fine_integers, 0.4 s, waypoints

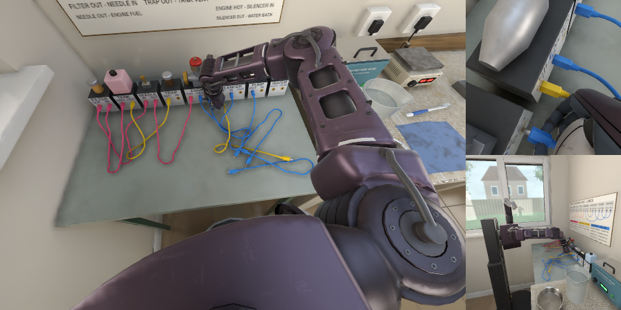R 623 -98 30, 54 49 -69, -17 -73 -66, 2, tips 14 29 90, 15 49 92, 6 38 53, -9 36 46, -19 35 43. Base. Head -19 62. Camera 111 -22 526, 44 -15 -88, -33 -94 0
62347,-9780,2957,-23707,4628,-6170,197,1355,2878,8995,1522,4862,9176,560,3807,5269,-878,3648,4641,-1894,3489,4282,0,0,0,-3386,10835

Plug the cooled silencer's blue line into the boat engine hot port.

62563,-9988,2968,-23717,4470,-6182,0,1706,4924,7707,1975,2855,7719,562,3805,5278,-888,3661,4610,-1861,3484,4305,-27,-29,-4,-3367,10828
